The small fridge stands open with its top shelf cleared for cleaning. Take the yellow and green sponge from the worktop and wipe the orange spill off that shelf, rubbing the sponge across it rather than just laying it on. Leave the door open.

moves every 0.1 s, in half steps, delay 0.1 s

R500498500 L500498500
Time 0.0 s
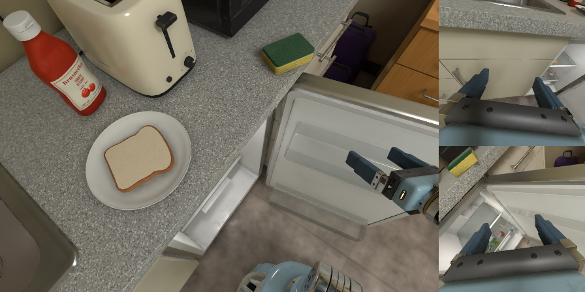C562 R569619303472551581595526516094e533611200 L443618171444545570579502562094e547620107

R497492508500496498500
R494480518502488496500
R489464533503478494500
R484448545505470492500
R479440554507466491500
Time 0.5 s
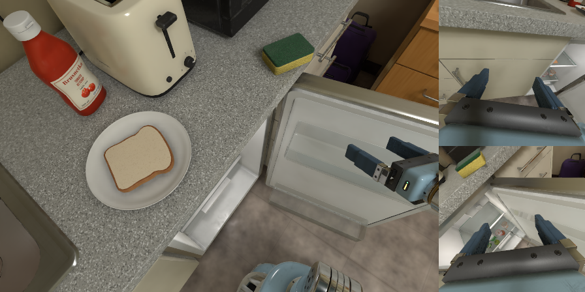C562 R567612309464551578593522529094e541607204 L443618171444545570579501562094e547620107

R476438558507464489500
R476436560507462489500
R476436562507462491500
R475436568507464491500
R473434578507466491500
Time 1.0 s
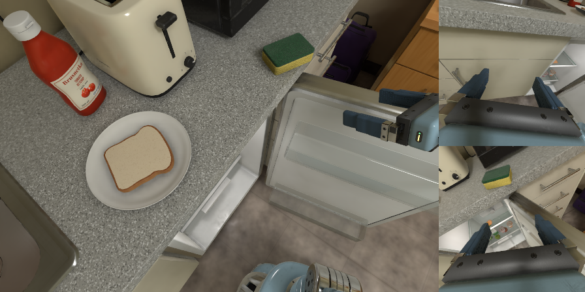C562 R562598322447552567582512556094e555602218 L443618171444545570579501562094e547620107

R468440585507466493500
R459452591507468493500
R454472586507470493500
R448488579507472493500 L500498500
R454498562505476494500
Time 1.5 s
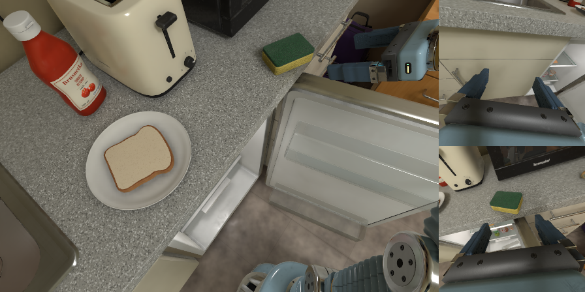C562 R551588346433554551562502579094e569602255 L443618171444545570579502562094e547620107

R466502543504484496500
R480500524504490498500
R491498509502496500500
hold
hold
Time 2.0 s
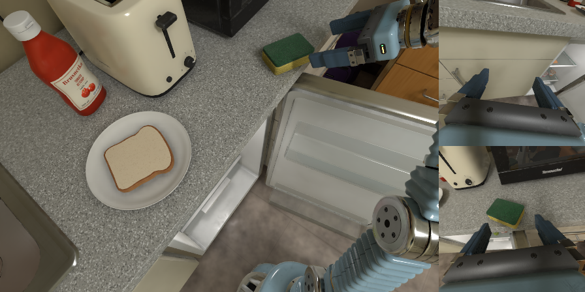C562 R546588352430555546555500583094e570605264 L443618171444545570579502562094e547620107

hold
hold
hold
R500494498
hold
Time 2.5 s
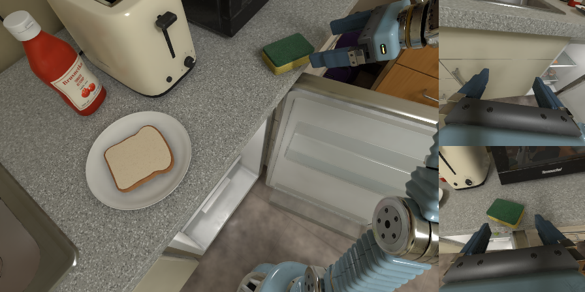C562 R546588352430555546555500583094e570605264 L443618171444545570579502562094e547620107

hold
hold
R490506503
R479516508
R466528515
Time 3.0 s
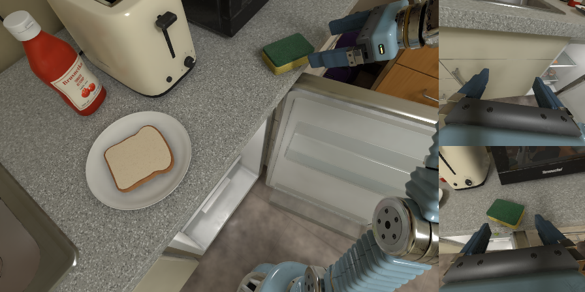C562 R545589352430555546555500583094e570605264 L443618171444545570579502562094e547620107

R460534520
R462528520
R466516519
R470504517
R470502517
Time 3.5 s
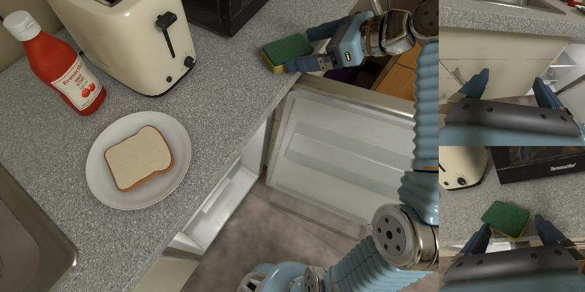C562 R536596357430555546555500583094e569604262 L443618171444545570579502562094e547620107

R470498519
R470498519
R472498517
R477498514500500500475
R484496504
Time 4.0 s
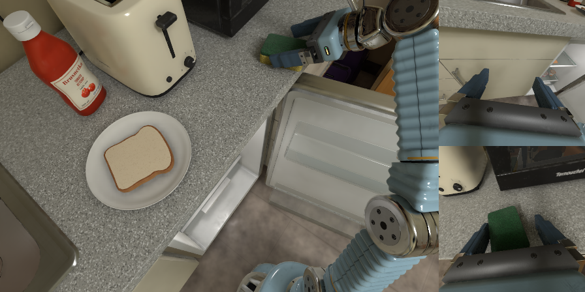C562 R528596362430555546555500583093e568606267 L443618171444545570579502562094e547620107

R490496495500500500460
R495496489
R495496489
hold
hold
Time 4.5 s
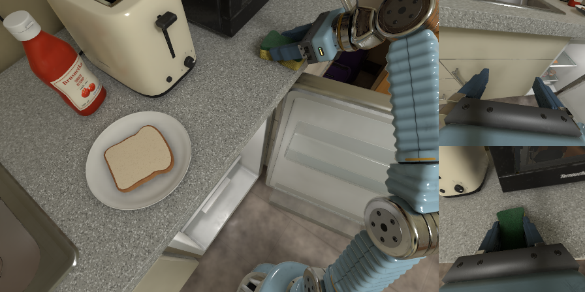C562 R526596361430555546555500583047e568606267 L443618171444545570579502562094e547620107

hold
R500488498
R502478496500502502500
R511468493
R517466486
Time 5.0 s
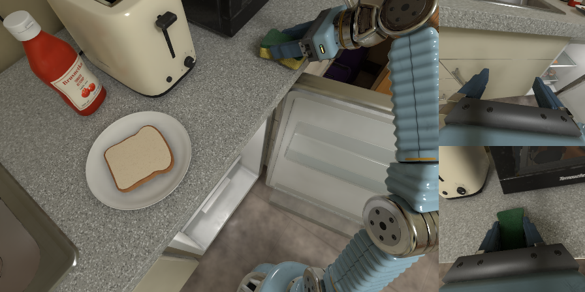C562 R526594361430554547556500583046e568606267 L443618171444545570579502562094e547620107

R519472486
R517480486
R511490491
hold
hold
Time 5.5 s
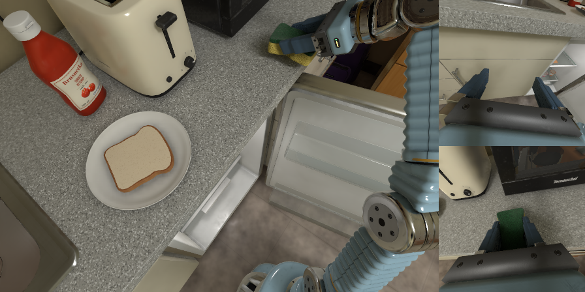C562 R530589358430554547556501583046e568607268 L443618171444545570579502562094e547620107

hold
R504496484
R507496467500504498500
R514494441500506496500
R518494421498508496500e487474402
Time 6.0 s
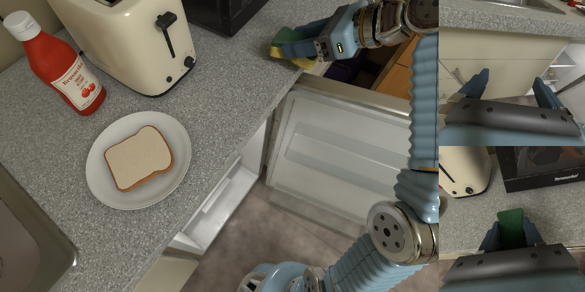C562 R531589354431555548557500582046e568605264 L443618171444545570579502562094e547620107

R523496404496510496500
R524500398496512496500
R520510393497510494500
R516526397497510494500
R507552408497504494500
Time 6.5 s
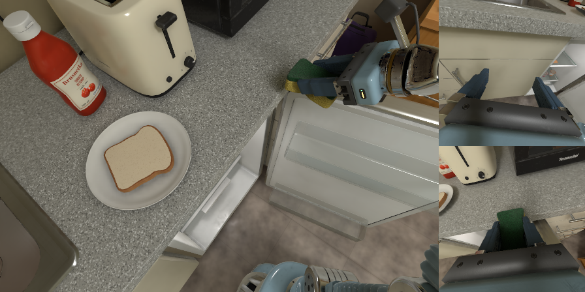C562 R536591330438558553564499576046e565600236 L443618171444545570579502562094e547620107

R497572421497498494500
R490590441495492491500
R482600456495492491500e492514439
R479606466493490491500e491514451
R479604468495490493500
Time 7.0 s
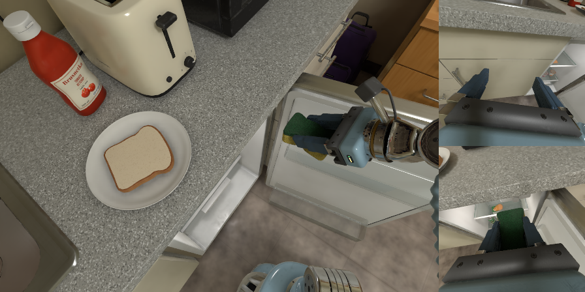C562 R534612313440563550562498578046e563604212 L443618171444545570579502562094e547620107

R477606470495490493500
R475604471495492493500
R470602477495492491500
R464602478495492491500
R457602484497492494500
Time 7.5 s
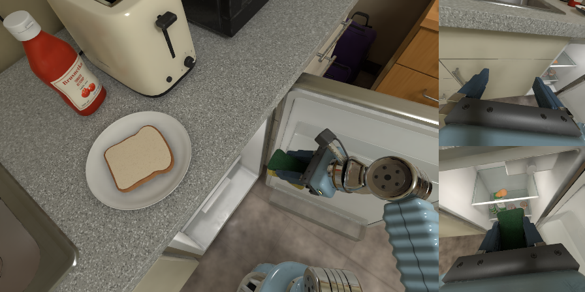C562 R527639306440568542556497583046e563607202 L443618171444545570579501562094e547620107

R453600489496494496500
R446594497498500500500
R438590502502506502500
R431584509503510506500
R426578515503510506500
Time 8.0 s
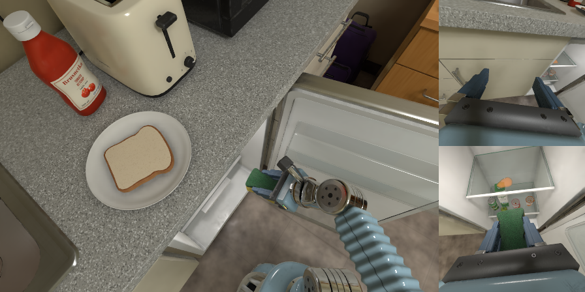C562 R513664305441569541555497583046e564607204 L443618171444545570579501562094e547620107

R420570522503510508500
R419562524503510506500
R434544522503508506500
R450526515504506504500
R457514512504506504500
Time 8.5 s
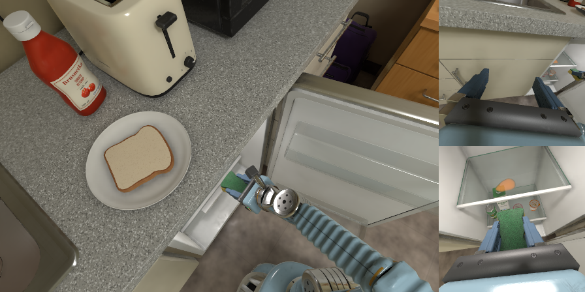C562 R495680310441565548561498579046e569602224 L443618171444545570579501562094e547620107

R459512512502504504500
R453516514500504504500
R430522517502502504500
R404522519504502504500
R390514520504500504500
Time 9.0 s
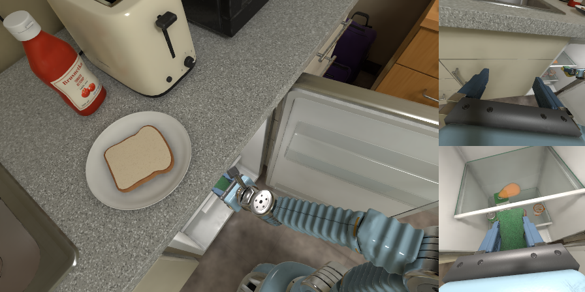C562 R481686314441563550564499577046e574602249 L443618171444545570579502562094e547620107

R390506520503498506500
R390500520503498506500
R386498519503498506500
R388496519503498506500
R393496522503498506500
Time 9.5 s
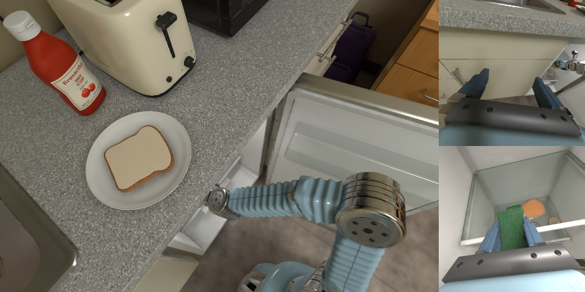C562 R453688319438560551563499577046e556608273 L443618171444545570579502562094e547620107

R411502528
R431508530
R453508526
R472504519
R489498511
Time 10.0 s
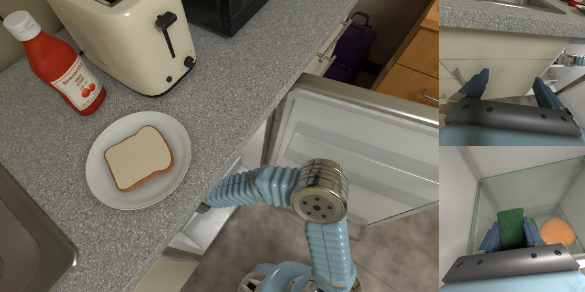C562 R434691325437558552563499578046e539616285 L443618171444545570579501562094e547620107

hold
hold
hold
hold
hold
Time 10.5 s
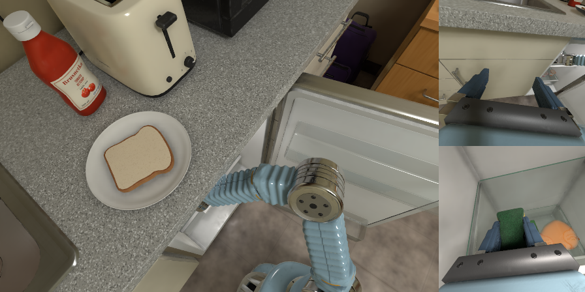C562 R433691326437558552563500578046e538617285 L443618171444545570579501562094e547620107

hold
R502496500
hold
hold
hold
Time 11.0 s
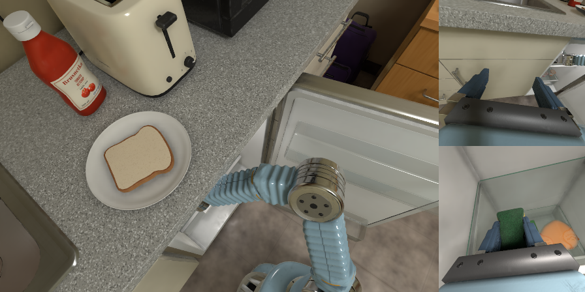C562 R433691326437558552563500578046e539617285 L443618171444545570579501562094e547620107

R504500504
R517510516
R529520531
R542518548
R550510561
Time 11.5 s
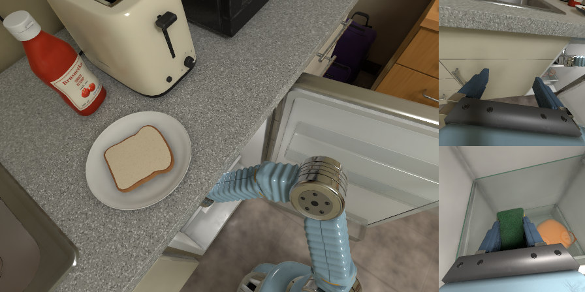C562 R437694330437558552563500578046e540617286 L443618171444545570579501562094e547620107

R556504568
R556502568500500502500
R554502569
R552500565
R545498555
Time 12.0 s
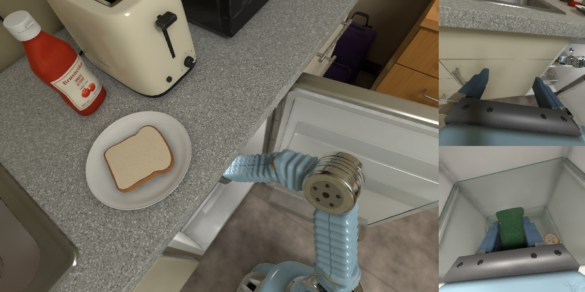C562 R450696347436557551563500578047e548618289 L443618171444545570579501562094e547620107

R529498533
R502498500
R479500468
R461500440
R453498427
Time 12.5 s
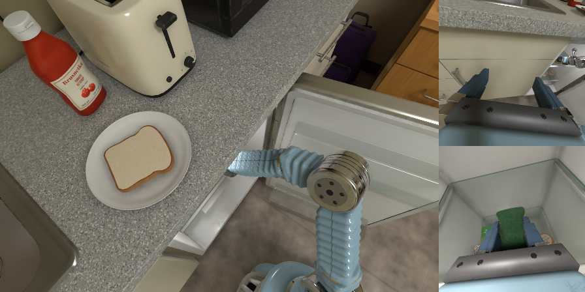C562 R453696349436557552563500578047e550618290 L443618171444545570579502562094e547620107

R449498423
R451500425
R460500436
R476500458
R501500492
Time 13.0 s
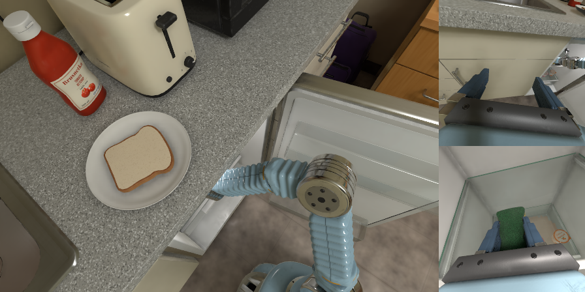C562 R442696333436557552563500578047e544617287 L443618171444545570579502562094e547620107

R524500524
R546500549
R558500562
R562500564
R558500564
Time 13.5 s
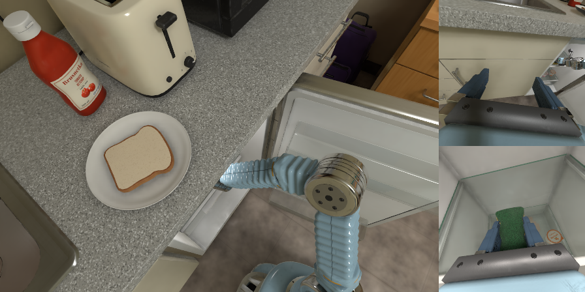C562 R450696341436557551563500578047e548617287 L443618171444545570579501562094e547620107

R549500553
R533500535
R506500501
R479500470
R457500444
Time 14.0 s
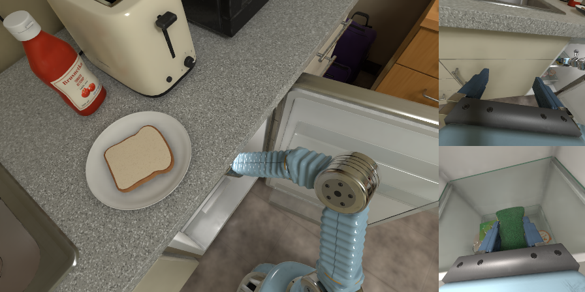C562 R457696349436557552563500578047e553617288 L443618171444545570579502562094e547620107

R446500431
R443500424
R443500426
R441500424
R445500428
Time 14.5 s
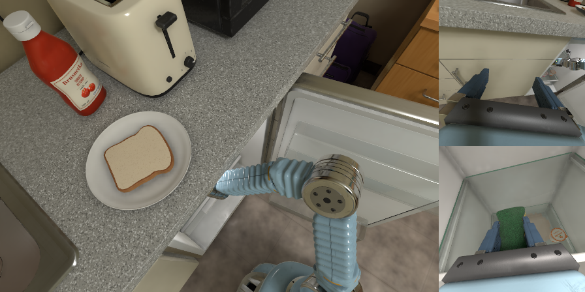C562 R444696332436557552563500578047e546616287 L443618171444545570579502562094e547620107

R454500437
R466500453
R481500472
hold
hold
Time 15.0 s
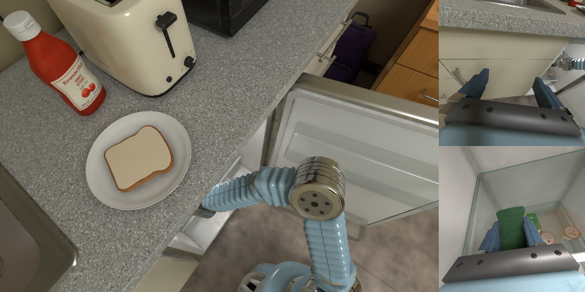C562 R436696321436557552563500578047e539617286 L443618171444545570579502562094e547620107

hold
R507486493
R517474488
R536460481
R556456479
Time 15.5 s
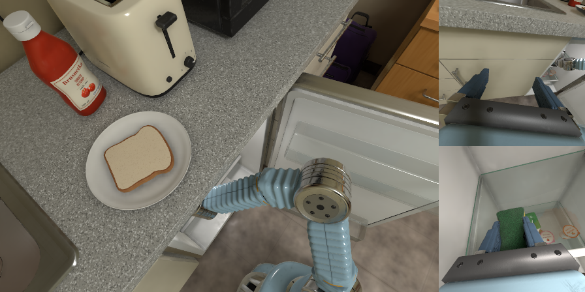C562 R438693320436557552563500578046e541616284 L443619171444545570579501562094e547620107

R582468480498498498500
R602484484
R614492487498496498500
R614494487498496498500
R612492487
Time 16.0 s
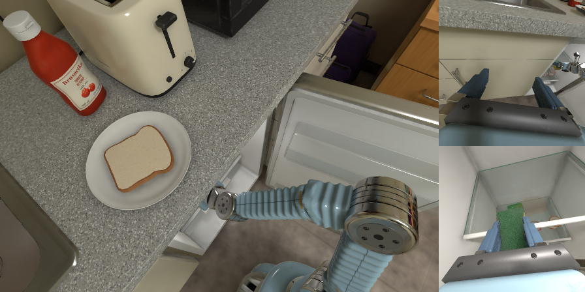C562 R461688315435558550561500579046e559607271 L443618171444545570579501562094e547620107

R612486485498498498500
R612478481498496496500
R609470478498494496500
R603458476496492496500
R597448473496490498500
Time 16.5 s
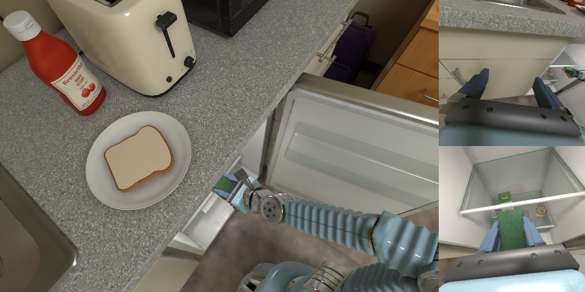C562 R489683310435560547558500581046e580604248 L443618171444545570579501562094e547620107

R593436473498488498500
R587430472498488496500
R580422478498488496500e526530400
R576416483498488496500e521528424
R571410493498488498500
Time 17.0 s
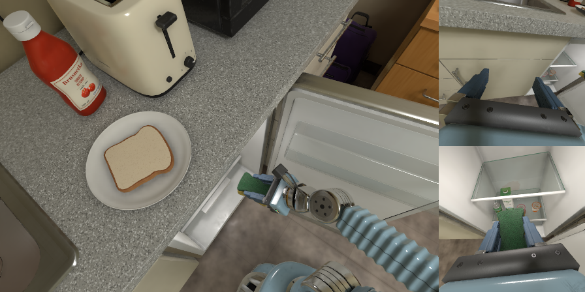C562 R511666304432562539550500587046e593610218 L443618171444545570579501562094e547620107

R566406500498492498500
R561400510
R555398517500502500500
R548396525502506502500
R543396530502508502500
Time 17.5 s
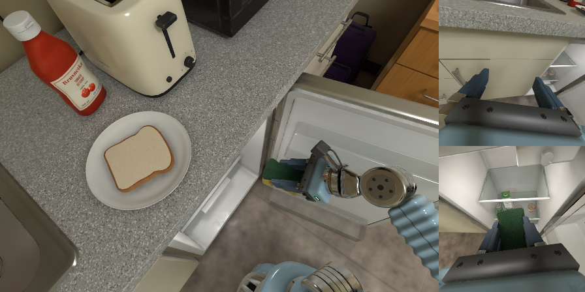C562 R527642305431563536547501588046e594613209 L443618171444545570579502562094e547620107

R537394534502506502500
R533396537502506504500e490484537
R530394541504506504500
R528394543504506504500
R528394543502506502500
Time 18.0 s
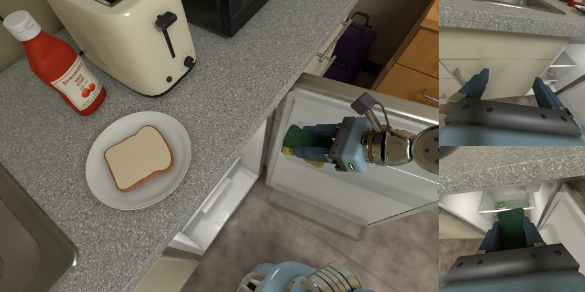C562 R536616314432560541552500586046e591610215 L443618171444545570579502562094e547620107

R528396545502508504500
R521400554504508504500
R510408565504506504500
R494428584
R479448596502502502500
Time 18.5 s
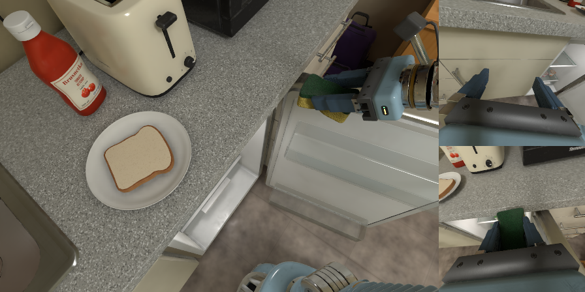C562 R541592327432558546556500583046e584604233 L443618171444545570579502562094e547620107

R464472605504500504500
R456490604504498504500
R452504600504498504500
R451512594
R459524570
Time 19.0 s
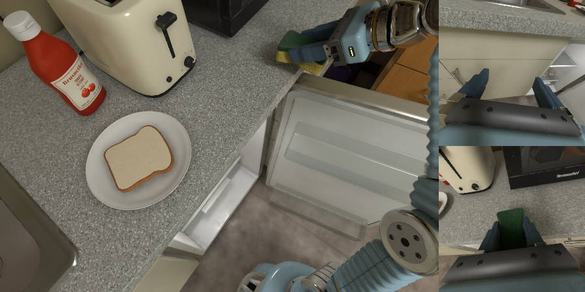C562 R532588352431556546556501583046e573605262 L443618171444545570579502562094e547620107

R469532547502500502500
R482528524
R487522513
R494512503
hold
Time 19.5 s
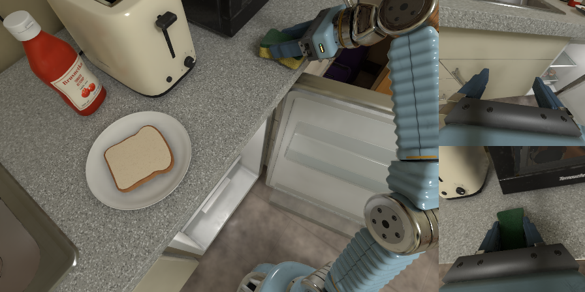C562 R526595362430555546555501583046e569607268 L443618171444545570579502562094e547620107

hold
hold
R500494498500500500519
R500494498500500500540
R500494500500500500540
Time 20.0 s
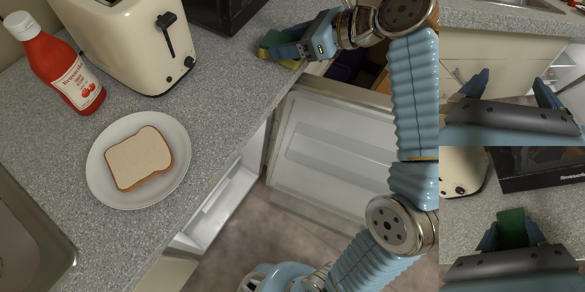C562 R526595362430555546555500583061e570606268 L443618171444545570579502562094e547620107

R500494500
R500492498
R500490496
R509486493
R517482488
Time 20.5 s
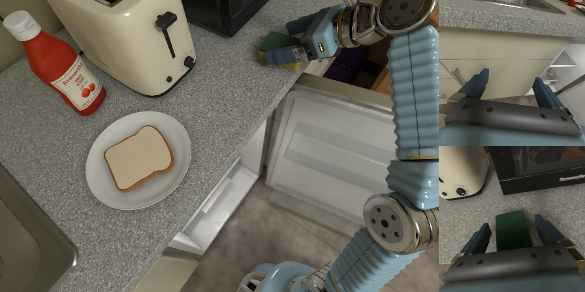C562 R526594362430555546556501583094e569607269 L443618171444545570579502562094e547620107

R532472479
R543462468
R560456456
R576458445
R584466438
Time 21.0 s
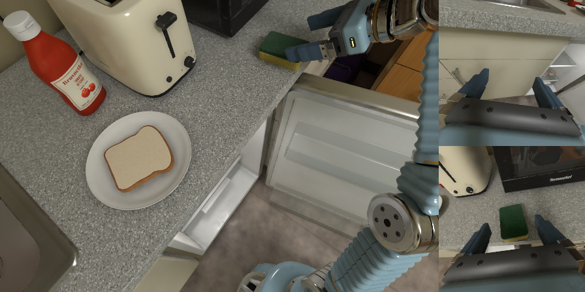C562 R539585353430555546556500583094e571606267 L443618171444545570579502562094e547620107

R587474434
R582480438
R570484444
R552488461
R535490473
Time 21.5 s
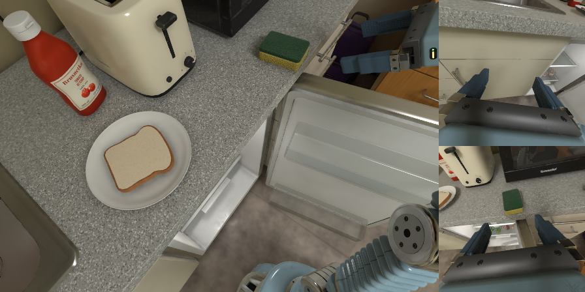C562 R557581339430554547556500583094e576605261 L443618171444545570579502562094e547620107

R515496487
hold
R500498498
hold
hold
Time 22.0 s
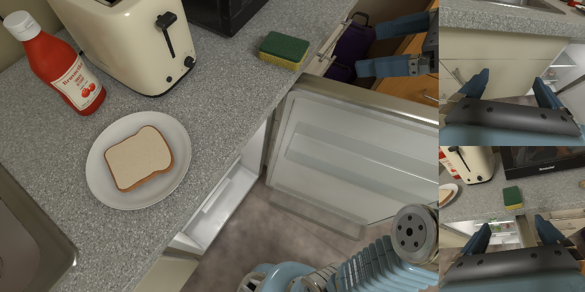C562 R560580337430555546556500583094e577605260 L443618171444545570579502562094e547620107

hold
hold
hold
hold
hold
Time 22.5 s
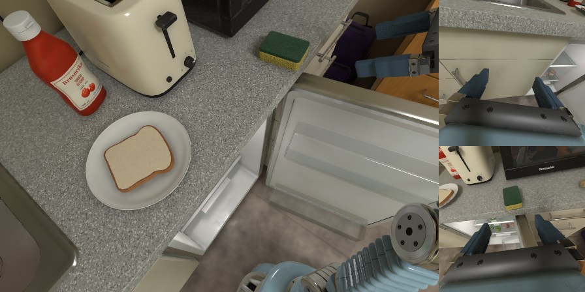C562 R560580337430555546555500583094e577605260 L443618171444545570579502562094e547620107

hold
hold
hold
hold
hold
